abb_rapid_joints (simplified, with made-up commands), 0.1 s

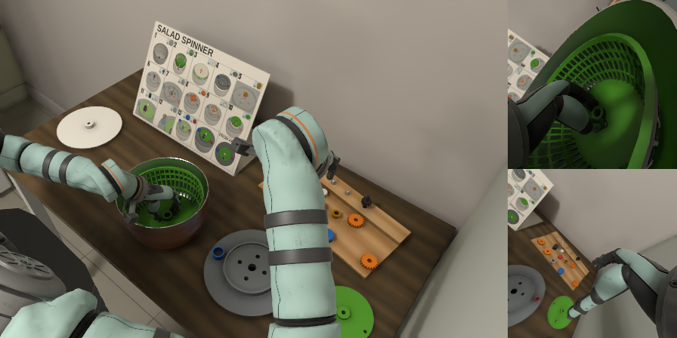R joints 33 67 -7 119 96 -111 75, 455 -329 358, 0 0 -100, 100 0 0, 81, tips 13 -10 103, 18 89 104, 3 90 105. L joints 30 22 -62 97 26 -79 84, 406 16 30, 1 -4 -100, -97 23 -2, 27, tips 13 -19 104, 18 -59 106, 4 -58 105. Torso joints 357. Base. Camera 53 -532 878, 53 42 -74, 64 -76 3
T_ROB_R: MoveAbsJ [33.0,66.5,-7.4,119.5,95.7,-111.4,74.9], v10, fine, tool0;
T_ROB_R: g_MoveTo 80.6;
T_ROB_R: Set_thumb [12.6,-10.3,103.3];
T_ROB_R: Set_index [17.8,89.0,104.3];
T_ROB_R: Set_middle [3.4,89.6,105.3];
T_ROB_L: MoveAbsJ [30.4,22.2,-61.8,96.6,26.0,-78.7,83.7], v10, fine, tool0;
T_ROB_L: g_MoveTo 27.3;
T_ROB_L: Set_thumb [13.5,-18.8,104.5];
T_ROB_L: Set_index [18.3,-59.1,105.6];
T_ROB_L: Set_middle [3.5,-58.3,105.3];
Set_torso [357.1];
Set_base [0.0,0.0,0.0];

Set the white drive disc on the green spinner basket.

T_ROB_L: MoveAbsJ [30.5,22.3,-61.7,96.8,26.2,-79.0,83.7], v10, fine, tool0;
T_ROB_L: g_MoveTo 30.5;
T_ROB_L: Set_thumb [12.5,-18.1,104.5];
T_ROB_L: Set_index [17.3,-60.8,105.0];
T_ROB_L: Set_middle [3.5,-60.5,104.9];
